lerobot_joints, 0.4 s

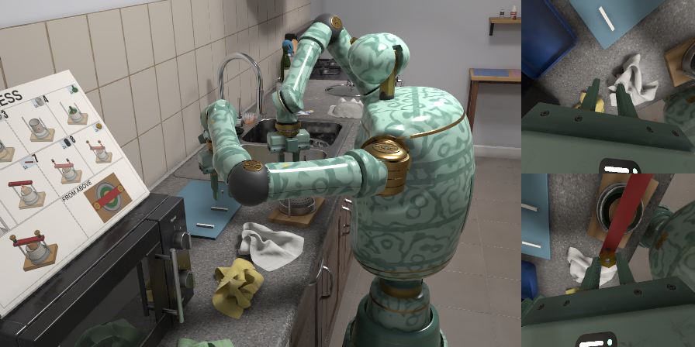R joints 153 -1 -123 113 160 -59 155, 330 23 164, -1 2 -100, -89 -45 -1, 27. L joints 102 40 -80 103 140 -126 56, 476 176 160, 1 0 -100, -80 -60 -1, 30. Torso joints 318. Base. Camera 59 1314 726, 24 -89 -39, -97 -25 -4
{"right_j1.pos": 153.4, "right_j2.pos": -1.0, "right_j3.pos": -123.0, "right_j4.pos": 113.2, "right_j5.pos": 160.2, "right_j6.pos": -59.0, "right_j7.pos": 154.9, "right_grip.pos": 25, "left_j1.pos": 102.1, "left_j2.pos": 39.6, "left_j3.pos": -80.2, "left_j4.pos": 103.4, "left_j5.pos": 140.3, "left_j6.pos": -126.3, "left_j7.pos": 56.1, "left_grip.pos": 27, "t1.pos": 318.4, "forward.pos": 0.0, "left.pos": 0.0, "turn_left.pos": 0.0}

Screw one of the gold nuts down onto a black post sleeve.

{"right_j1.pos": 153.3, "right_j2.pos": -1.0, "right_j3.pos": -123.0, "right_j4.pos": 113.2, "right_j5.pos": 160.1, "right_j6.pos": -58.9, "right_j7.pos": 155.0, "right_grip.pos": 39, "left_j1.pos": 102.1, "left_j2.pos": 39.6, "left_j3.pos": -80.2, "left_j4.pos": 103.5, "left_j5.pos": 140.2, "left_j6.pos": -126.3, "left_j7.pos": 56.1, "left_grip.pos": 27, "t1.pos": 318.5, "forward.pos": -0.2, "left.pos": 0.0, "turn_left.pos": 0.0}
